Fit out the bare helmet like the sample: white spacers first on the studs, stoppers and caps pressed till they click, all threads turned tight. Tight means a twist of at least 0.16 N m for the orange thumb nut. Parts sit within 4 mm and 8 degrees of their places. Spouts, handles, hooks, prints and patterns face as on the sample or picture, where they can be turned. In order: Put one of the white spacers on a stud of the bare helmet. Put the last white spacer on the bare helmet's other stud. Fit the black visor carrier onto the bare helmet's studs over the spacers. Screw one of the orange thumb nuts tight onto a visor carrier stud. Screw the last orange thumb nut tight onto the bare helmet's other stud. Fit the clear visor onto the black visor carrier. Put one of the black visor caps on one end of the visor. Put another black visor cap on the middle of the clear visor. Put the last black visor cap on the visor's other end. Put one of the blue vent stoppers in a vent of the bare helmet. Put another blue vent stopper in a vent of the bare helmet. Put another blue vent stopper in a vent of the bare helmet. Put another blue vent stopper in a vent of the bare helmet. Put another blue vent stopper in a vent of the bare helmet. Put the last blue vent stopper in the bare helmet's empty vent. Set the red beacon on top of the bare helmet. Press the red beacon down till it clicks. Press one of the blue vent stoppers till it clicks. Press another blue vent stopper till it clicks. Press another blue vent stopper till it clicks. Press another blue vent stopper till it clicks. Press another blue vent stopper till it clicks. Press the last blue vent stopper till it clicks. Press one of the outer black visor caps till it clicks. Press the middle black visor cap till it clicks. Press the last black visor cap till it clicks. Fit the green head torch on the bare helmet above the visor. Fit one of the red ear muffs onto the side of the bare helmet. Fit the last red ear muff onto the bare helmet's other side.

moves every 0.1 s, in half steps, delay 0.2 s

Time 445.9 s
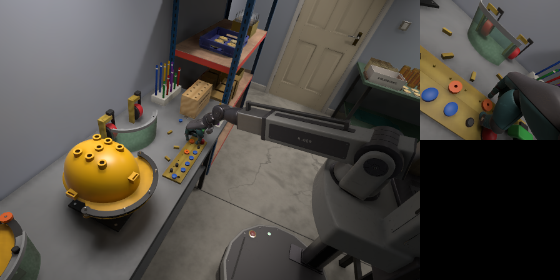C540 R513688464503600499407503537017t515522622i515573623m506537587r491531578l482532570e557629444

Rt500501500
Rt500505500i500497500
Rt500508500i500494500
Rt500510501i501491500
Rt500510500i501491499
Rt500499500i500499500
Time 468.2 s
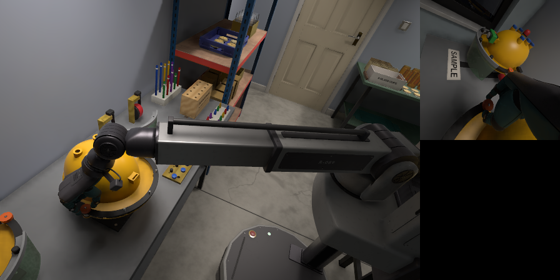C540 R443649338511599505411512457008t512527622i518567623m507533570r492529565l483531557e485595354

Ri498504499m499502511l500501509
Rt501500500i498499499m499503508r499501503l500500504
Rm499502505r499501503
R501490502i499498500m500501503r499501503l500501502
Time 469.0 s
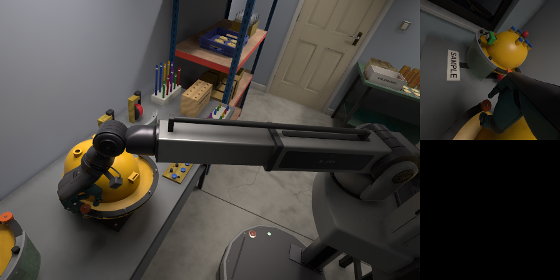C540 R443644338510599505411512457017t515522622i515573623m506536586r491531576l482532567e485591354

R517416536498508501500
R525416555498512501500l500500502
R534424573498518501500
R540442588497520499500
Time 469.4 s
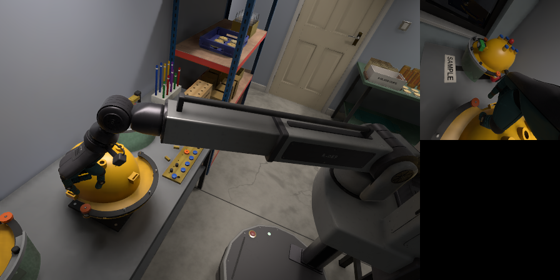C540 R446627345510599504408510462017t515522622i515572623m506536586r491531578l482532570e490577360

R543456596497520499500
R543472600498520501500
R544486602498520501500
R543498605498520501500
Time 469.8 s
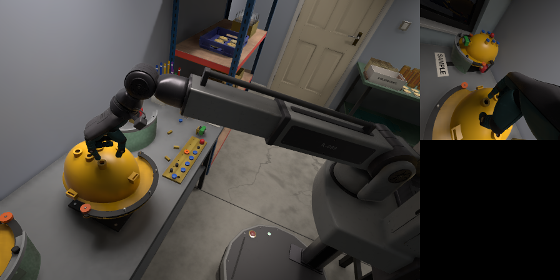C540 R456617365509600500403509476017t515522622i515572623m506536586r491531578l482532570e501569375

R543510605498520501500
R542522603500520500500
R543532600500518500500
R544540597500518500500
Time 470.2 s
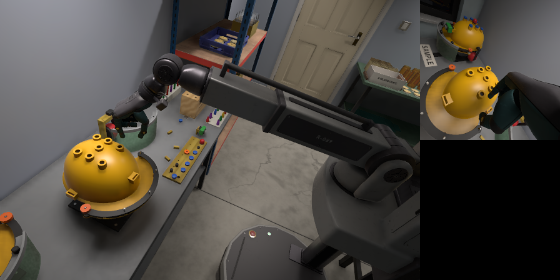C540 R465619387508600497401508492017t515522622i515572623m506536586r491531578l482532570e513571392

R543548593501520502500
R543556588503520501500
R543562584503520501500
R544566578504520502500
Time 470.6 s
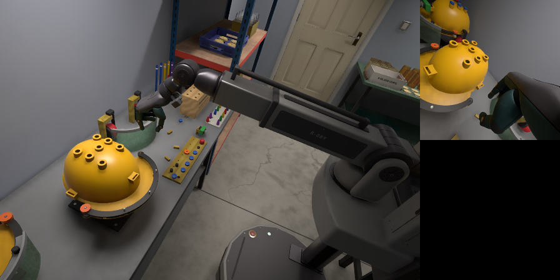C540 R475629408507600496400507506017t515522622i515572623m506536586r491531578l482532570e523580406

R545570573505520501500
R546574570504520500500
R548578565503520501500
R550580561503520501500
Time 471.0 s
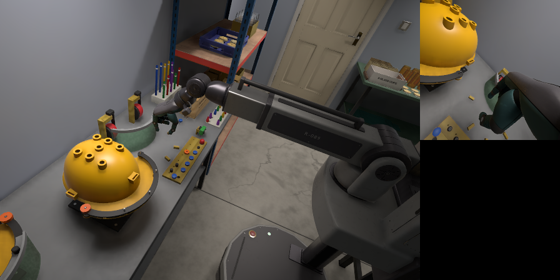C540 R485645424505600497403505522017t515522622i515572623m506536586r491531578l482532570e533593415

R552580557504520500500
R554582552503516501500
R556584548503510501500
R556578544502506499500
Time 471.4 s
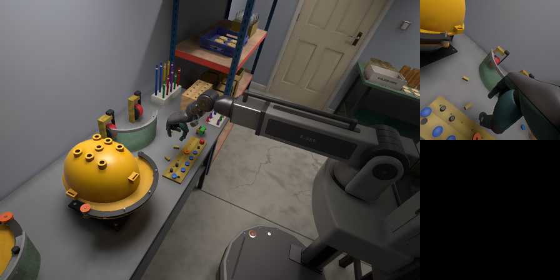C540 R497663437504600498407504535017t515522622i515572623m506536586r491531578l482532570e544608421

R551572539
R542558531
R530540519
R518522510
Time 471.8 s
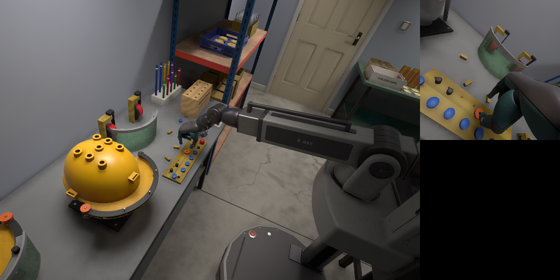C540 R508678445504600498407504538017t515522622i515572623m506536586r491531578l482532570e554621427

hold
hold
hold
hold
hold
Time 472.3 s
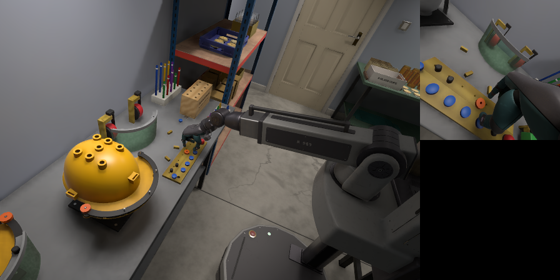C540 R510681446504600499407504538017t515522622i515572623m506536586r491531578l482532570e555623428

R498502501
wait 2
R497502499
R492512495
R487522494
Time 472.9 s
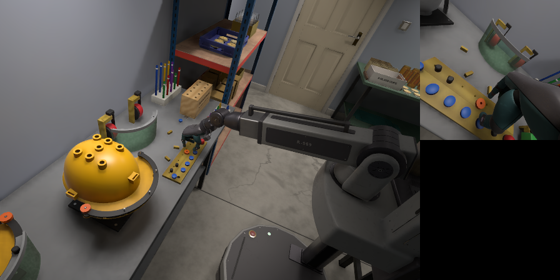C540 R510681446504600499407504538017t515522622i515572623m506536586r491531578l482532570e555623428

R491528496
R497528499
R498518501
R498506501
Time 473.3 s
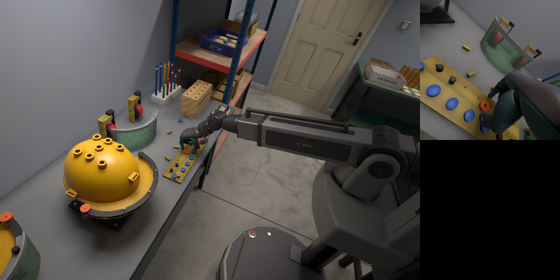C540 R508686445504600499408504538017t515522622i515572623m506536586r491531578l482532570e553628427

hold
Ri500501500
Rt500501500
Rt500504500i500498500
Rt500508500i500494500m500500501
Rt500510501i501491500
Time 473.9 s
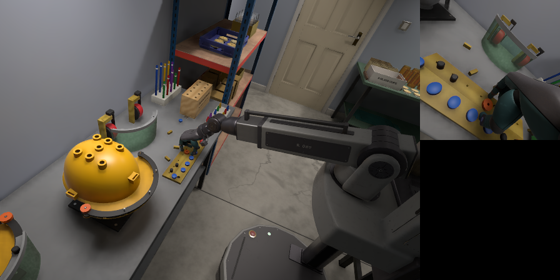C540 R508688445504600499408504538016t515523622i515572623m506536586r491531578l482532570e553629427

Rt500510500i501491499
Rt500503500i501492499
Rt500503499i500499500m500500499
Rt501507497i501494499m500499497r500499497l501500498
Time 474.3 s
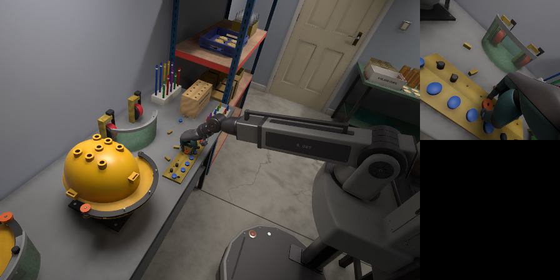C540 R508688445504600499407504538006t515530623i516566623m506536587r491531578l482532570e553629427

Rt501512496i501490498m500498496r500499496l502499496
Rt501511496i501489498m500498496r500499496
Rt501511496i502488497m500498496r500499496l502499496
Rm500498496r500499496l501499496
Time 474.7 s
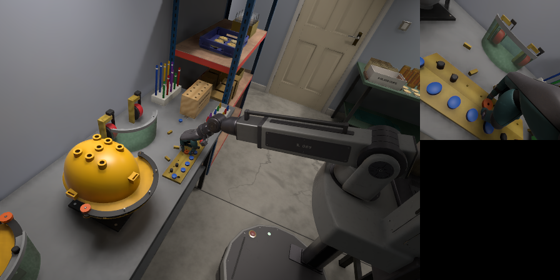C540 R508688445504600499407504538003t515531622i515566623m506534583r492530575l483531566e553629427

Rm500499496r500499496l501499496
Ri501488498m500499496r500499496l501499496
Rm500499496r500499496l501500497
Rm500499496r500499496l500500497
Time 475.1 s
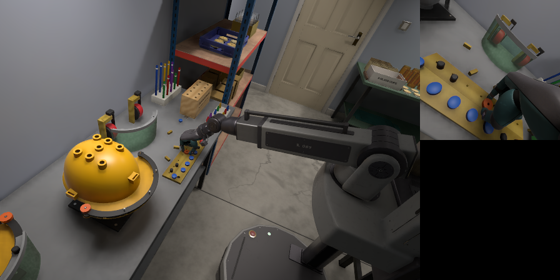C540 R508688445504600499407504538003t515531621i516566623m506533578r492529571l484530561e553629427

R498490501m501499496r500499496
R498478501500498500500
R494464494500494500500i501490498m500500497r500500497l500501499
R487450487500490500500
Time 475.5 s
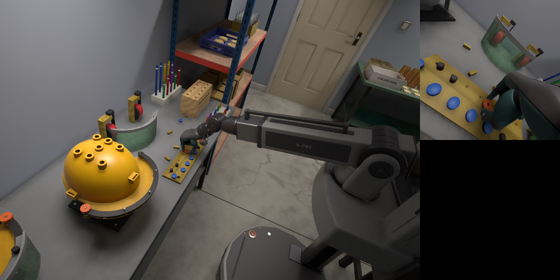C540 R508685445504600499407504537002t515530622i516564623m507531574r492528567l483530558e553627427

R473434474498484501500
R464426463498478501500m500501498r500501497
R457424455498476501500
R453426451497476499500
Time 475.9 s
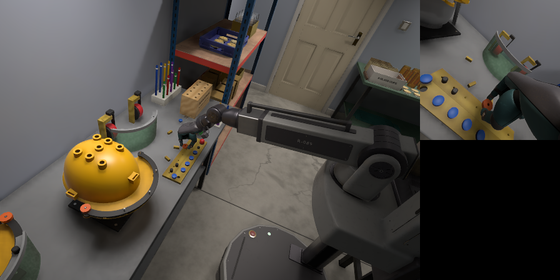C540 R503671439504600499403504526003t515530622i515564623m507532572r492528565l483531557e550615425

R450428451497474499500
R450428451496474500500
R448430447498476501500
R446436444500476500500
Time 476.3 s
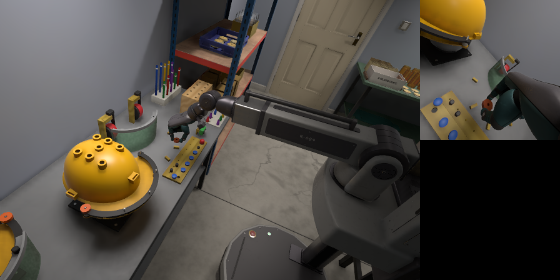C540 R492655428504600498400504507003t515530622i515564623m507533570r492529564l483531557e541602420

R444442440500476500500
R443448439498476501500
R442462437498478501500
R444480438501478502500
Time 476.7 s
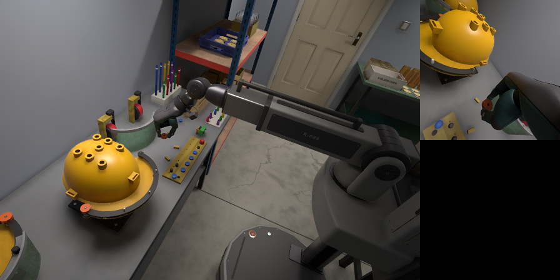C540 R480642414504600500401504488003t515530622i515564623m507533570r492529564l483531557e528591414

R451502441501480502500
R458520448500482500500
R470524462500486500500
R481518476498492501500
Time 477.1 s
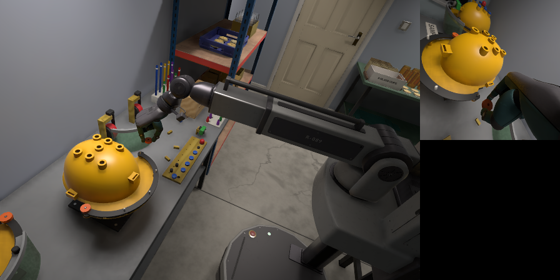C540 R469641401504600502404505473003t515530622i515564623m507533570r492529564l483531557e517590406

R491510489498496501500
hold
hold
hold
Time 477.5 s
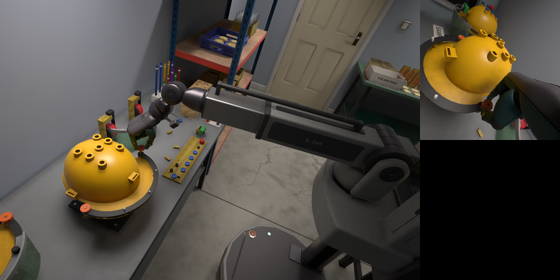C540 R467644397504600501405504469003t515530622i515564623m507533570r492529564l483531557e514592403

hold
hold
R502500503
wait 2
R499500503
hold
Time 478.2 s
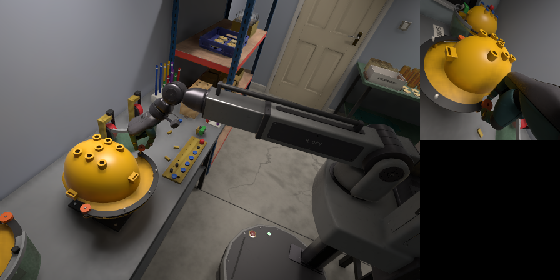C540 R467644398504600501405504469003t515530622i515564623m507533570r492529564l483531557e514593404

hold
R498502501
R497504499
R496504498
R496504498
R498506501
R499506503
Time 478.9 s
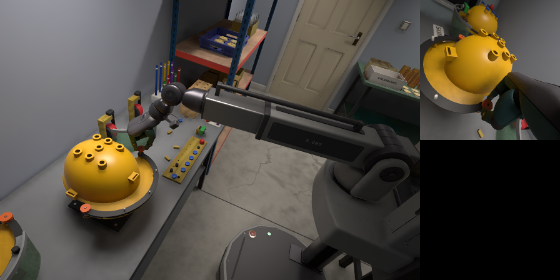C540 R466645397504600501405504469003t515530622i515564623m507533570r492529564l483531557e514593403

R499508503
R501508502
R501508502
R499508503
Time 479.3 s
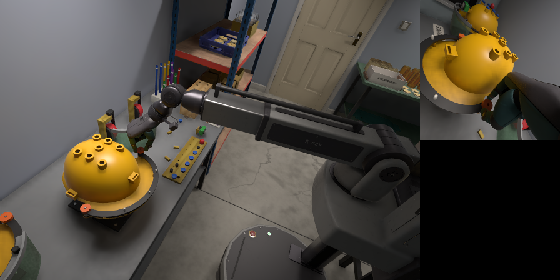C540 R466646397504600501405504469003t515530622i515564623m507533570r492529564l483531557e514595403

R499508503
R501508502
hold
R499500503
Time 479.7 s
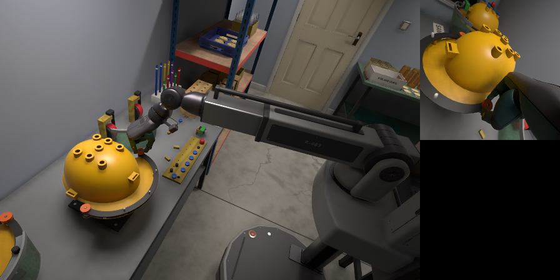C540 R466648397504600501405504469003t515530622i515564623m507533570r492529564l483531557e514596403

hold
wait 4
R500500500500538500500
R500500500503576501500
R501500502504586502500
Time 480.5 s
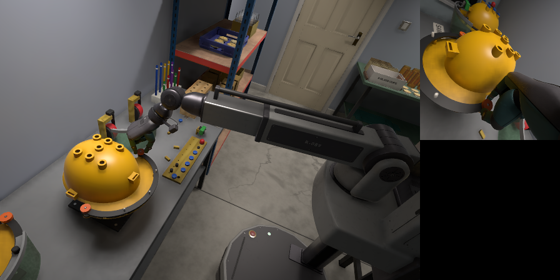C540 R466648397504600501402504480003t515530622i515564623m507533570r492529564l483531557e515596401

R501500502504588502500
R500500500503590501500
R500500500503584501500
R501500502503552501500
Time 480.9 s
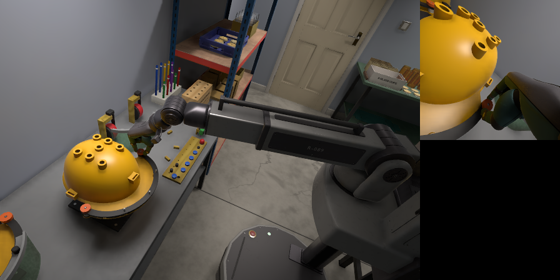C540 R466648397504600500411503545003t515531621i515565623m507533570r492529564l483531557e515596386

R501500502503518501500
hold
hold
R502498503497500499500t501508498i501492499
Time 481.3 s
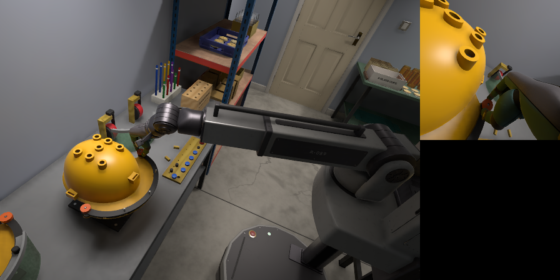C540 R466648397503600501424502564003t515531621i515565623m507533570r492529564l483531557e513597380

R502498503493500500500t500503499i500497499r500500499
Rt500499500i500501500r500500501l499500500
Rr499500500l499500500
Rt500499500r500500499l501500500
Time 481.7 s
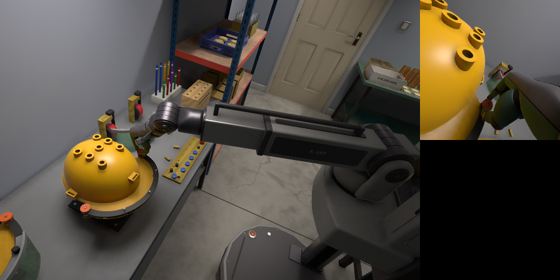C540 R466648397503600498424504564004t515530622i515566623m507533570r492529564l483531557e513596382

Rt500499500i500501500r500500499l501500500
R505500504t500498500i500501500
R520500507i500501500
R529500510
R508500521
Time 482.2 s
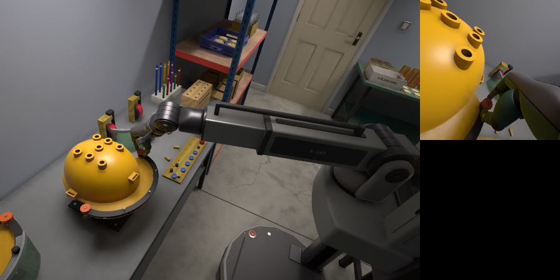C540 R468648397503600498423504564008t515528622i515570623m507533570r492529564l483531556e515596382

R475500524
R458500499m500500503r500500503l500500503
R463500469m500502506r499501507l500500504
R492500458
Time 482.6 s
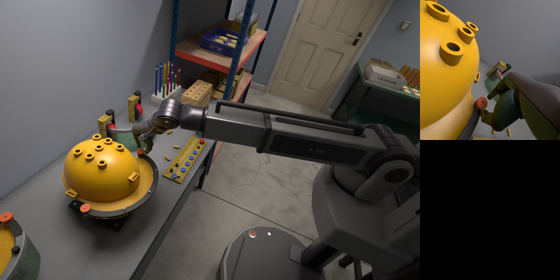C540 R465648400504600498423504564012t511524622i515569623m507533571r492529565l483531557e512596384

R521500469t506507499m500502504r500500503l500500502
R540500504t502502500m500501503r500501504l500501506
R538500536498500501500m499501508r500501505l500501508
R511500547
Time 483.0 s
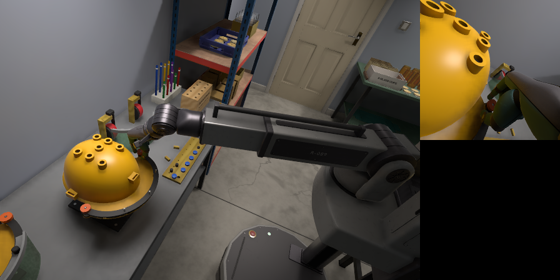C540 R467648394503600498423503564012t515527622i516574623m507535577r492529571l483531562e515596379

R480500533i499491499
R461500500i500497500r500500501l500500502
R461500470i499500500m500501502l500501502
R490500459i500501500r500500501
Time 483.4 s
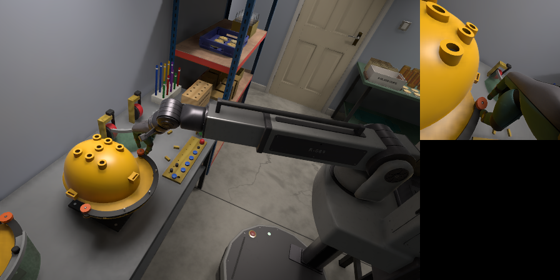C540 R465648400503600497423504564013t512523622i515567623m506536584r492531576l482532568e512596384

R524502470t504506499i500501500
R541500503t501502500m500500501l500500502
R536500534
R511500547t499500500i499493499
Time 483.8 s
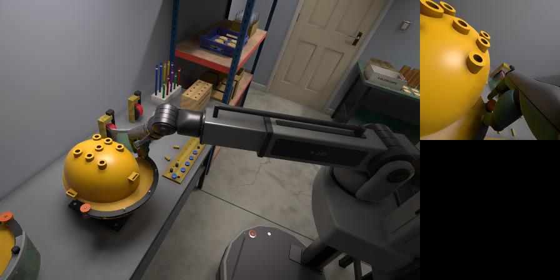C540 R467648394502600498423503564013t516527622i516575623m506536586r492531578l482532569e515596380

R479500536i500490499
R459500501i500497500
R461500470t500499500r500501500
R492500458i500501500
